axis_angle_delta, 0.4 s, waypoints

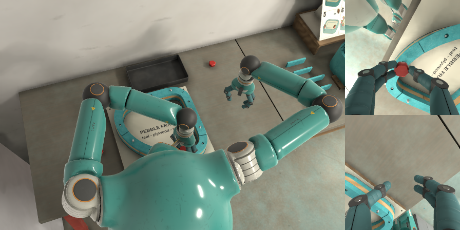R 378 -400 139, 0 0 -100, -61 -79 0, 48, tips 0 -33 145, 12 32 147, -12 32 146. L 229 -122 117, 0 -1 -100, 85 53 -1, 23, tips 0 20 146, 12 -19 147, -12 -21 146. Base. Camera -299 106 1325, 49 -16 -86, -25 -97 4

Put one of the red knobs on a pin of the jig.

right position: 0.0 0.1 0.0; rotation: -0.99 -0.06 -0.08 0.1; gripper: 4.8; thumb: 0.0 0.0 0.0; index: 0.0 0.0 0.0; middle: 0.0 0.0 0.0
left position: 0.1 0.1 -0.5; rotation: 0.00 0.00 1.00 9.0; gripper: 0.8; thumb: 0.0 -0.9 -0.3; index: 0.0 0.8 -0.3; middle: 0.0 0.7 -0.2
base: 0.0 0.0 0.0
